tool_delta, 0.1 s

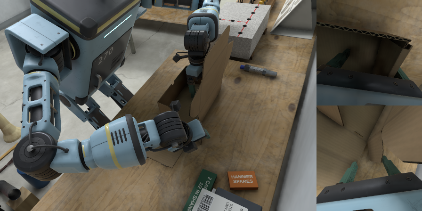R 35 621 456, 33 84 42, 90 -42 13, 72. L 86 643 740, 6 100 -4, 56 0 83, 109. Base. Camera 658, -10 70 71, 99 14 0

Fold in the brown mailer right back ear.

R522471495500497495500 L502500511495500500501 B500500500
